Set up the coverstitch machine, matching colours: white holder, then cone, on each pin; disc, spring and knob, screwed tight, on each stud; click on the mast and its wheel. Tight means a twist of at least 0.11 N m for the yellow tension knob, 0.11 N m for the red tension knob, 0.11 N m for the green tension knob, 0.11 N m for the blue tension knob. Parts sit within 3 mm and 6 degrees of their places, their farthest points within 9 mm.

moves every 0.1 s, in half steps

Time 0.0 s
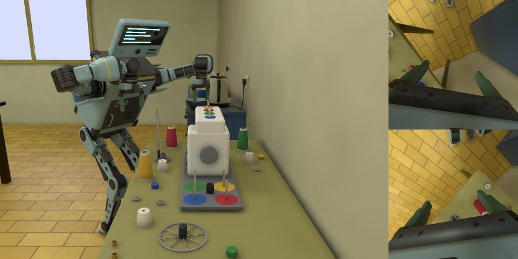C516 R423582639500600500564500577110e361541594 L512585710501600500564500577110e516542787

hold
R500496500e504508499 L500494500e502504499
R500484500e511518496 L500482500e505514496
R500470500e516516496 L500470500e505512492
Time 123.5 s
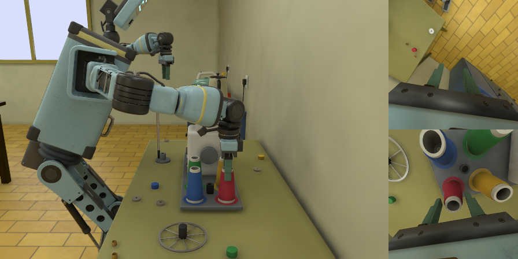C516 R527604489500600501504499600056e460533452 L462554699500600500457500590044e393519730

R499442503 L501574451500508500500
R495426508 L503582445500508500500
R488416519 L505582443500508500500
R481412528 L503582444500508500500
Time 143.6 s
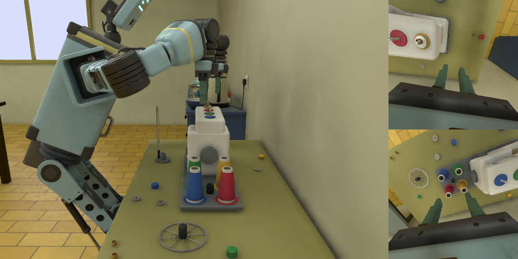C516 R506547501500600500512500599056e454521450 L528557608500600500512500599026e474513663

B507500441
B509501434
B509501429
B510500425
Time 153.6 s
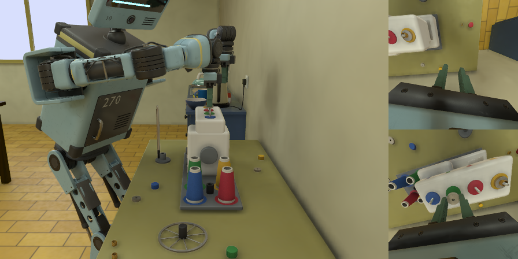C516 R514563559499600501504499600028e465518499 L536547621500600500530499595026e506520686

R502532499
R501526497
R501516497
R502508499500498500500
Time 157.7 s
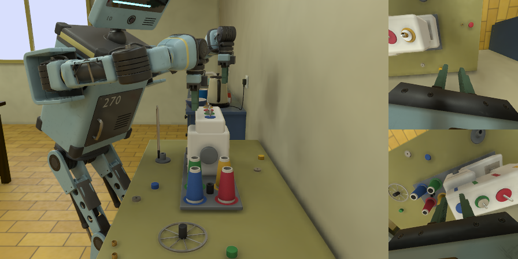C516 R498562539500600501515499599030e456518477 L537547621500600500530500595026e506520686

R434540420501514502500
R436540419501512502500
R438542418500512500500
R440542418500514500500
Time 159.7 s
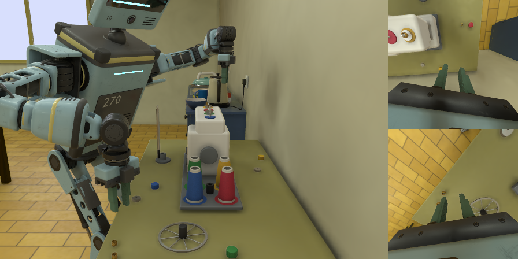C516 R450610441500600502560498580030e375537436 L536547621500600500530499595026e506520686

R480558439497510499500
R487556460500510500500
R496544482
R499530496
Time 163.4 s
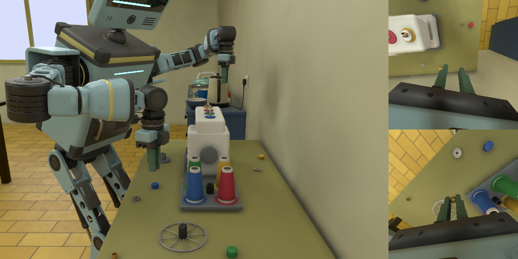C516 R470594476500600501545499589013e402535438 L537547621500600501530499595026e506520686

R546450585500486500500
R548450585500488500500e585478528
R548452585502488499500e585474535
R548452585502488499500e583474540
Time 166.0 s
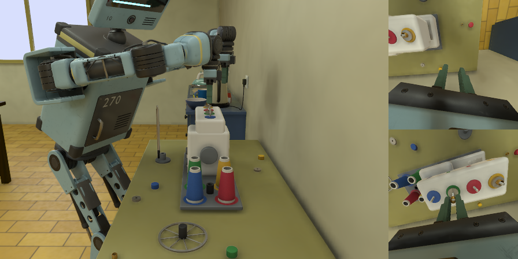C516 R514558559499600501503499600013e464516500 L537547621500600501530499595026e506520686

R502504499
R501510497
R499516498
R500518500
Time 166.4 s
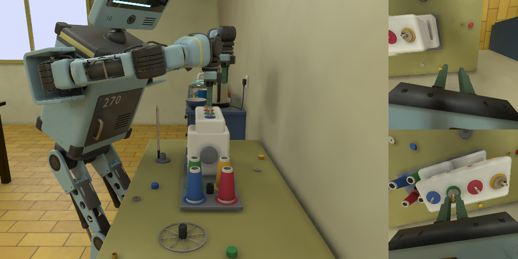C516 R514560559499600501503499600013e464517499 L537547621500600500530499595026e506520686

R500520500
R500522500
R500522500
R500518500
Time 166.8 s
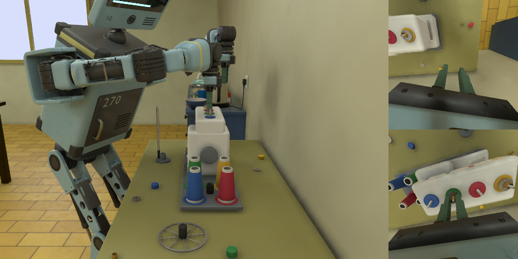C516 R514565559499600501504499600013e465519499 L537547621500600501530499595026e506520686

R500510500
R500504500
hold
hold
R500504500500500500513
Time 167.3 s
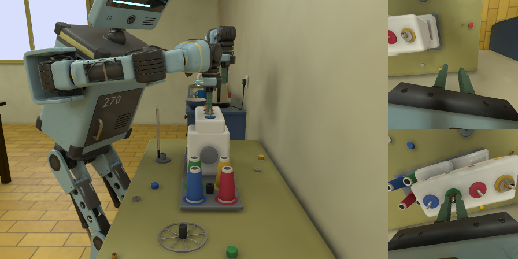C516 R514566559499600502504499600013e465519499 L536547621500600500530499595026e506520686

hold
hold
hold
R498488501 L504506492500500500518
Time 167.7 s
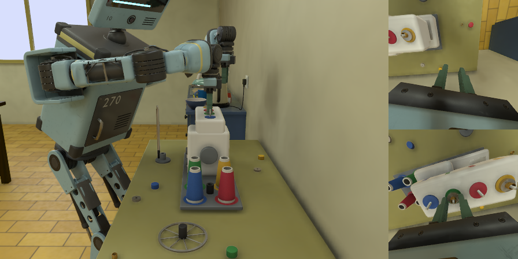C516 R514566559499600501504499600026e465520499 L537547620500600500530499595026e506520686

R500470500 L511516479
R493454488500502500500 L520530461
R476450464500508500500 L527544445
R461456440500512500500 L531554433
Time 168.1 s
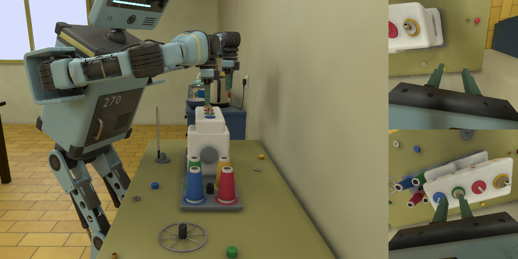C516 R510556554500600501507499600026e463515495 L541555611500600501530499595044e510520681

R448470421500514500500 L534560426e538502448
R442478413500516500500 L536562423e538504441
R440484411501516502500e450490410 L537564422e537510437
R440488411501514502500 L538564424497500499500e535516434
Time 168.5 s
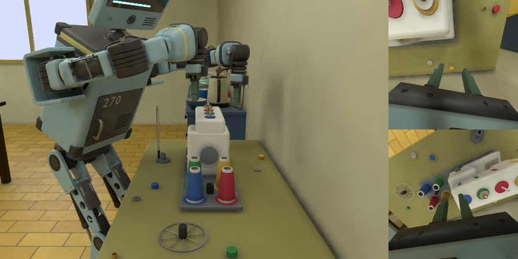C516 R500552537500600501517499598026e454513476 L548567596500600501530499595044e519522667

R440490411501514502500 L538564424e533518428
R440492411499516503500 L538566424e529520428
R440494411498516501500e422480427 L536568425
R440496411500514500500e412482428 L535570427
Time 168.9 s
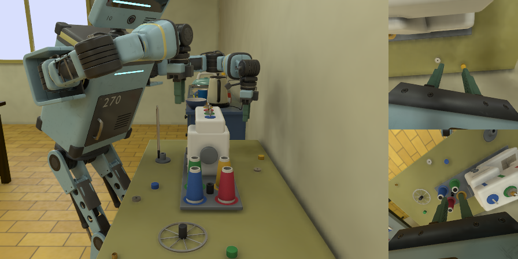C516 R485550515501600501530499595026e438511458 L558584578500600500530500595044e526526651

R439494410501514502500e413494436 L535574432499498498500
R439496410499514503500 L531580435
R440494411500516500500 L531584440
R440494413500516500500 L527586447
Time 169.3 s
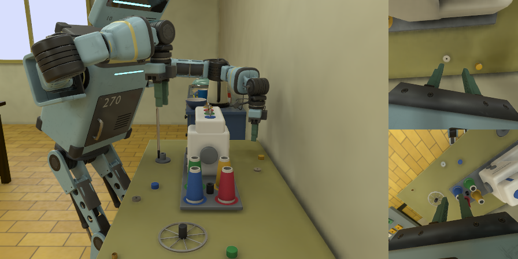C516 R474549498501600501539499592026e419512445 L564599566501600501530499596044e528534634

R439496410499514503500 L523592458
R441496409499514503500e405514469 L515588471
R441496411500514500500e399510475 L509578484
R440496411500516500500 L504558494
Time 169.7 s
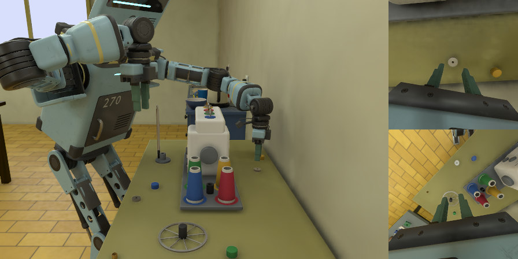C516 R459548475501600501550499587026e397515438 L567619559501600501530499595044e527544623

R438496412498516501500 L501540497
R440496411498514501500 L500524500
R441496411498514501500
R447496419501514502500
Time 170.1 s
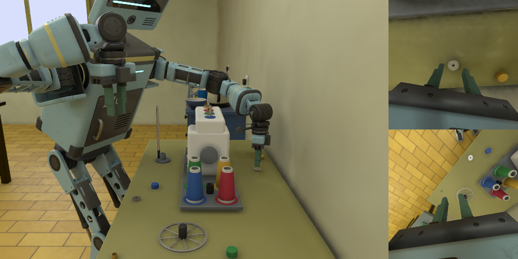C516 R446547456501600500560500580026e378520436 L567623559501600500530499595044e526547621

R456498433501512502500
R466500449498508501500
R479500467498506501500
R489500483
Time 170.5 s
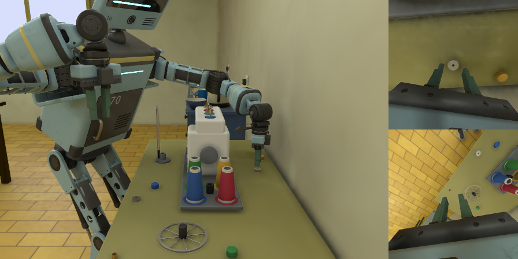C516 R440547446500600500564500577026e369522437 L567623559501600500530499595044e526547621

hold
hold
hold
L500518500
L502534499
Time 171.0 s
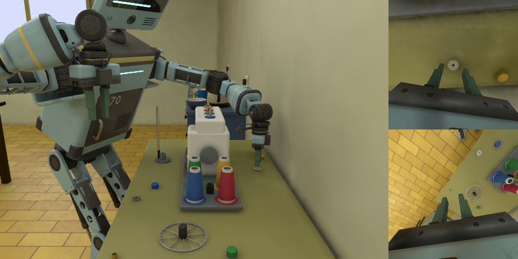C516 R440547446500600500564500577026e369522437 L567624559501600500530499595044e526548621

L500538500
L500526500
L501514502
hold
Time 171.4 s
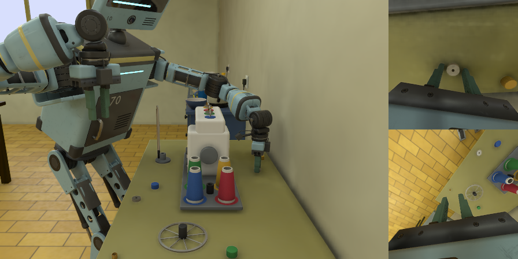C516 R440547446500600500564500577026e369522437 L567630559501600500530499595044e525551619

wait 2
L500500500500500500460
L500500500500500500460
L500500500500500500460
L500500500500500500470
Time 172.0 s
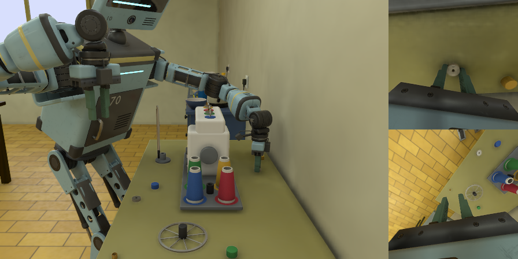C516 R440547446500600500564500577026e369522437 L567631559501600500530499595028e525551619

hold
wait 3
L500480500
L500456500500502500500
L497432499500504500500
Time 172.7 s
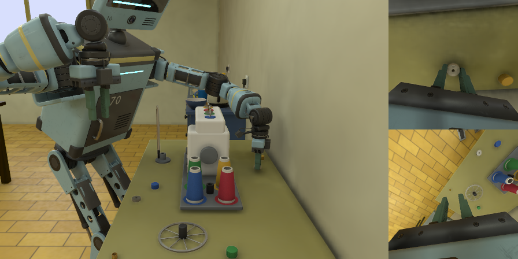C516 R440547446500600500564500577026e369522437 L567626559501600500530499595028e526548621

L495416498500506500500
L490402497500508500500
L483398494501508502500
L474396493501508502500
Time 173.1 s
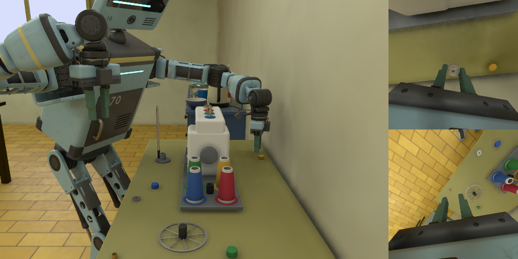C516 R440547446500600500564500577026e369522437 L565606558501600500535499594028e528539625

L466398489500508500500e504444511
L459402487500508500500
L451406484501508502500
L442412481501508502500
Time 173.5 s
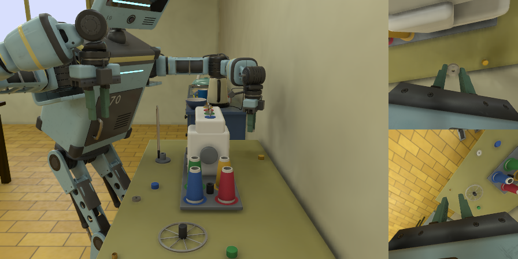C516 R440547446500600500564500577026e368522437 L556584555501600500541500591028e529527628

L435416479500508500500
L428424478500508500500
L423430475501508502500
L420436474501508502500
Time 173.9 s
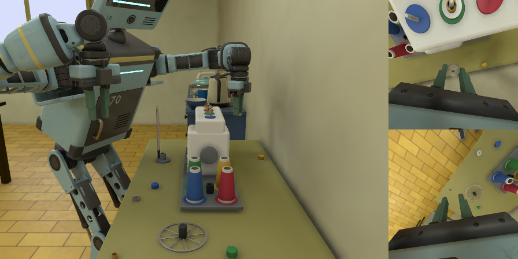C516 R440547446500600500564500577026e368522437 L543569551502600500545500589028e528519626

L419440472500508500500
L415442472500508500500e491458469
L418452473500506500500e491464469
L432480478501506502500
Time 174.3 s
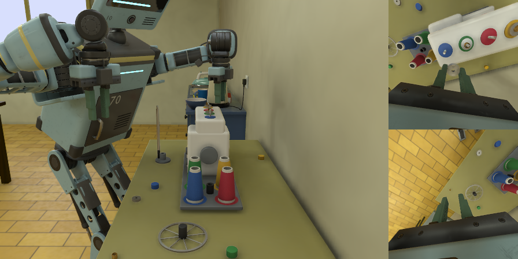C516 R440547446500600500564500577026e369522437 L523555544502600500551499586028e526512620

L450508485501506502500
R500500500 L473522491
L490524497
L498516501
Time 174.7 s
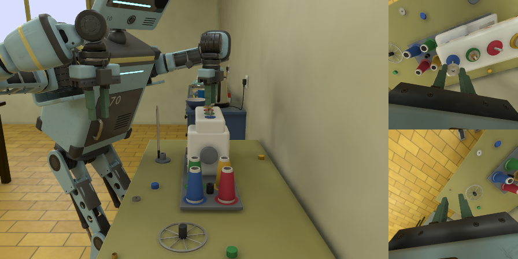C516 R440547446500600500564500577026e368522437 L515558541501600500553499585028e526513618

hold
hold
L502500499
hold
hold
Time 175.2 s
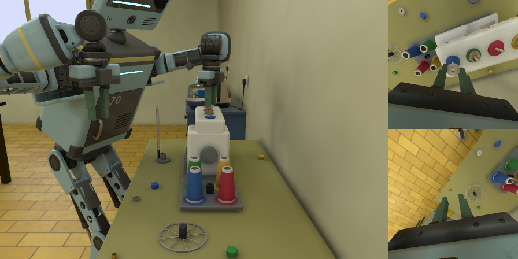C516 R440547446500600500564500577026e368522437 L516559541501600500553500585028e526513618

hold
L499506498
L499512498
L500514500
L500516500
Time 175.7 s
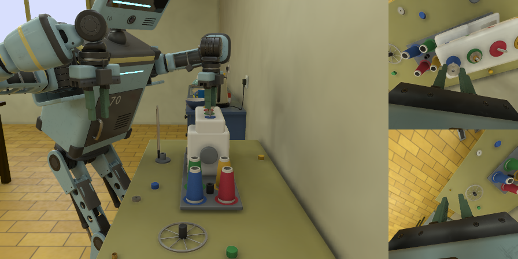C516 R440547446500600500564500577026e368522437 L516561541501600500553500585028e526514618

L500524500
L500532500
L500532500
L498526501
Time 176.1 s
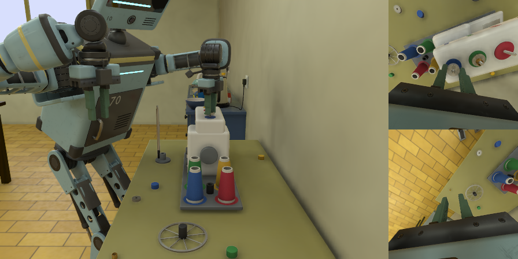C516 R440547446500600500564500577026e368522437 L516567541501600500553499585028e527518618

L498514501
L500504500
hold
hold
R504518492500502500504 L500500500500500500512
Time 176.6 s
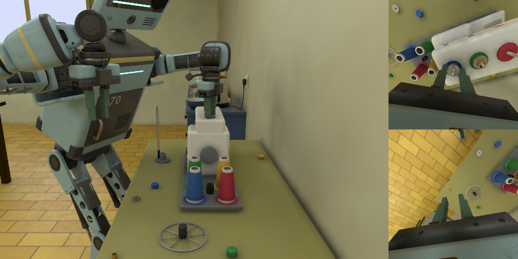C516 R440547446500600500564500577026e368522437 L515569541501600500553499585028e527519618

R507538485 L500498500
R511556477500502500500e489510500 L500482500
R513570472500504500500e489510500 L503460501
R514584467500504500500 L506444515500498500500
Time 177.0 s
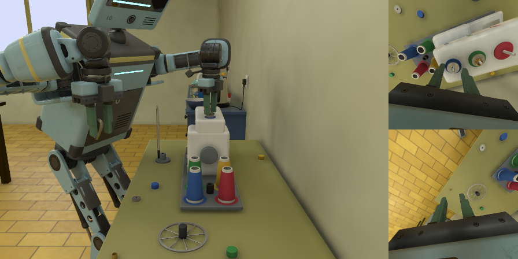C516 R442559441500600500566500575030e367524437 L516564541501600500553500585040e527516618

R515594465499504498500 L509440537500494500500
R515594465499504498500 L517446564500492500500
R515594465500506500500 L524464587500492500500e500482585
R517594464500506500500 L526476599500492500500
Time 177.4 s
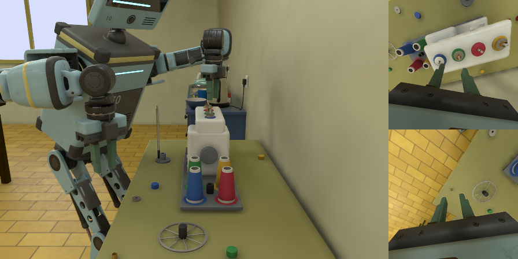C516 R446579433500600501569499573030e368529437 L519554554501600500549500587040e527512631

R517594464499504498500 L527482601500492500500
R514596467499504498500 L527488601503490501500
R514596467499504498500 L527490601503490501500
R514594469500504500500 L527492601501492502500e473508595
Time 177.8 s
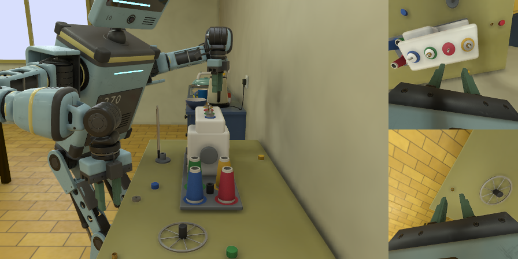C516 R449600426501600501571499570030e373534437 L525550576501600500543500590040e524513652

R511590472500506500500 L527492601500492500500
R508578480e527520499 L527492601502490499500
R504564488497502499500e519514499 L527492601503490501500
R502544495 L526492599501492502500
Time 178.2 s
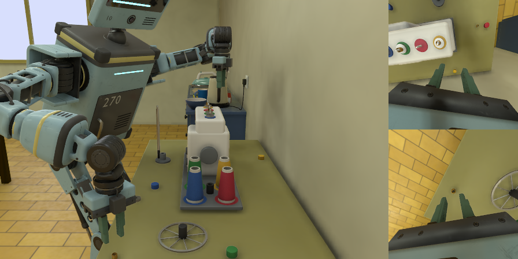C516 R451618421501600501573499568030e379539436 L531549599500600500536500593040e516516672

R500528500 L525492595500492500500
R500512500 L522496582502492499500
R500504500 L518496566502494499500
L513498546500496500500
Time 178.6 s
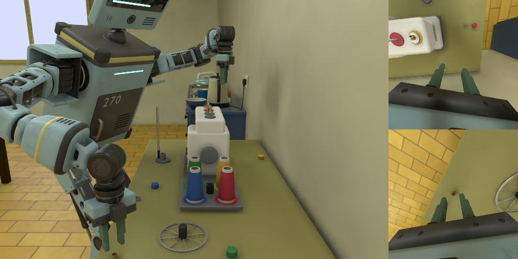C516 R451622421501600500574499568030e379540436 L535547617500600500531500595040e508520684

L508502527500496500500
L502502512
L501500504
hold
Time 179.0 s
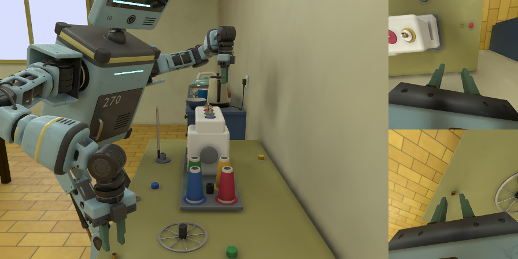C516 R451622421501600500574499568030e379540436 L536547621500600500530500595040e506521686

hold
hold
R498520501
R498538501
R499540503
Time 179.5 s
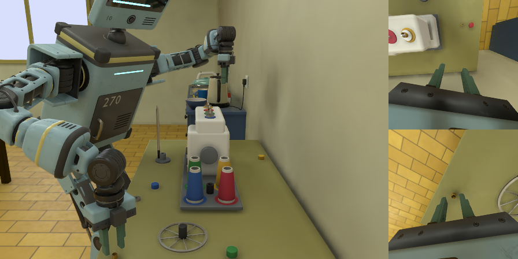C516 R451626421501600501574499568030e380541436 L536547621500600500530500596040e506521686

R501528502
R500516500
hold
R500500500
hold
R500500500500500500470
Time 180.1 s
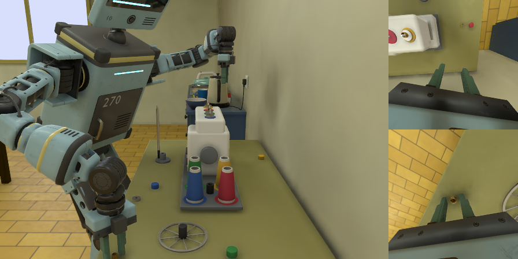C516 R451630422501600500574499568030e381543437 L536547621500600500530500595040e506521686

hold
hold
hold
hold
hold
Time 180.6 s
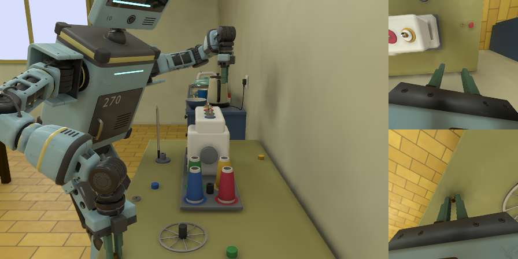C516 R451630422501600500574499568013e381543437 L536547621500600500530500595040e506521686

R501480502
R505460507500498500500
R513446525500494500500
R526440546502490499500
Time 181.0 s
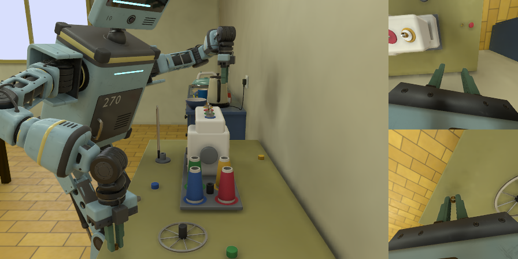C516 R452624423501600500573499569013e380540436 L536547621500600500530500595040e506521686

R536436563502488499500
R540438575500488500500e520478497
R542440580500488500500
R542444580501488502500
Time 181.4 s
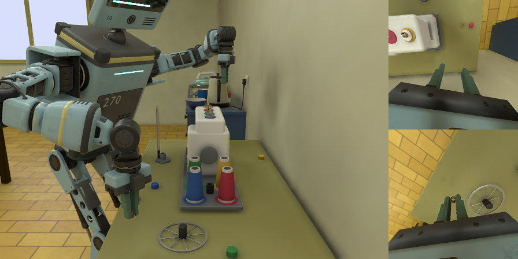C516 R459610437501600500566499575013e384536436 L536547621500600500530500596040e506521686

R545446581503488501500
R546448583502488499500
R546448583500488500500
R544448584500486500500
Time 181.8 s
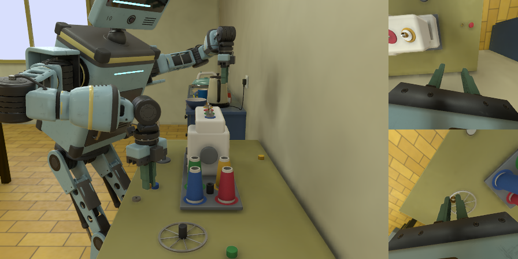C516 R470597458501600501558499581013e395534436 L536547621500600500530500595040e506521686

R545450581502486499500e564480511
R545452581502488499500e569476515
R544452584501488502500
R544452584500488500500
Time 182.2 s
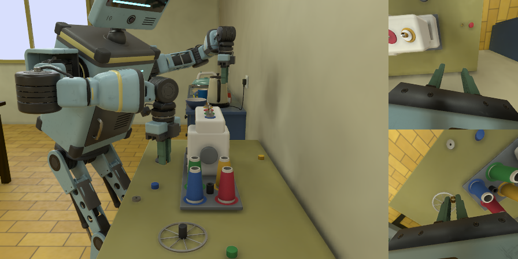C516 R479586476500600501550499587013e410530440 L536548621500600500530500595040e506521686

R546450583500488500500
R546450583500488500500
R546450583500488500500
R546450583500486500500e575468547
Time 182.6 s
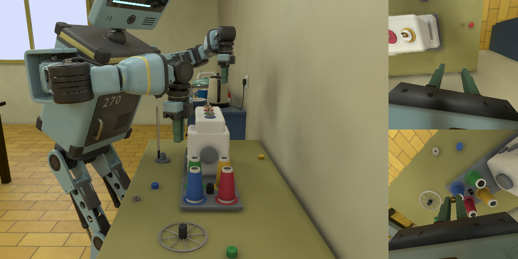C516 R489575494500600501541499591013e426525447 L536547621500600500530500596040e506521686

R546452583502486499500e570464551
R546452583502488499500
R546454583500488500500
R546454585500488500500
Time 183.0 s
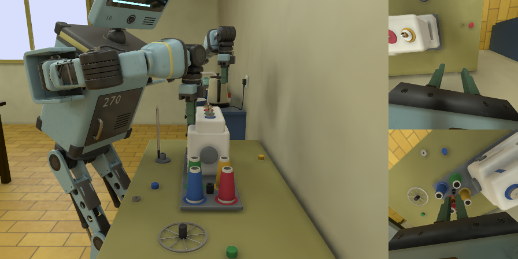C516 R498565513499600501532499595013e442518460 L536547621500600500530500595040e506521686

R547456587499488498500
R547458587499488498500
R546462585500486500500
R546468583500488500500
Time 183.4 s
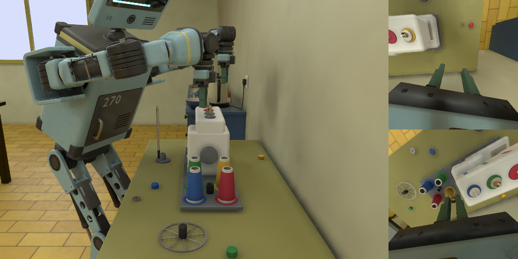C516 R508555532499600501523499597013e454513477 L536547621500600500530500595040e506521686

R538490569499490498500
R528510552499492498500
R513522525 L499500498
R505524507502498499500
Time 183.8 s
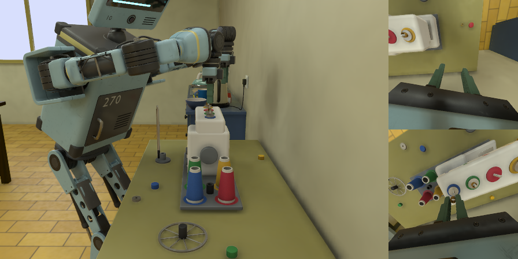C516 R514556544499600501517500599013e460513488 L536547621500600500530500596040e506521686

R500516500
hold
hold
hold
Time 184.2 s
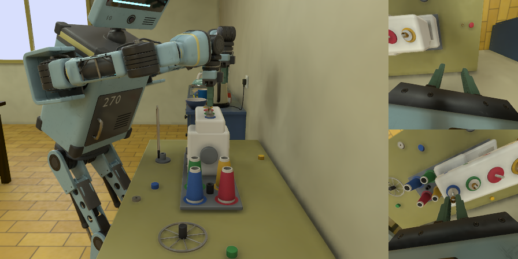C516 R514558544499600502517499599013e460515488 L536547621500600500530500595040e506521686

hold
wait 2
R499506498
R499512498
R499516498
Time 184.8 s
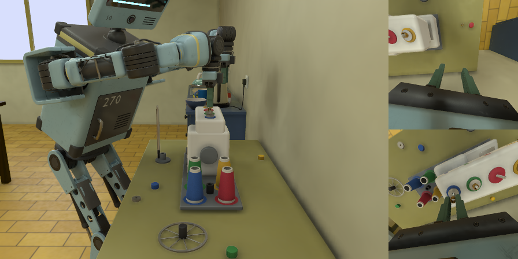C516 R514559543499600502517499599013e460515488 L536547621500600500530500595040e506521686

R500516500
R500520500
R500524500
R500522500
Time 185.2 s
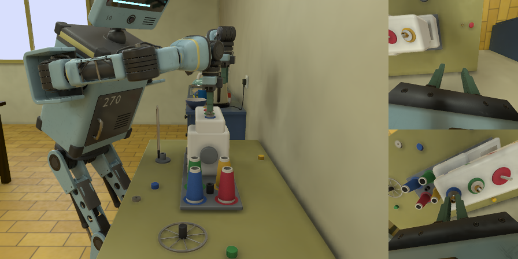C516 R514564543499600501517499599013e460518487 L536547621500600500530500595040e506521686

R500518500
R500510500
R500504500
hold
hold
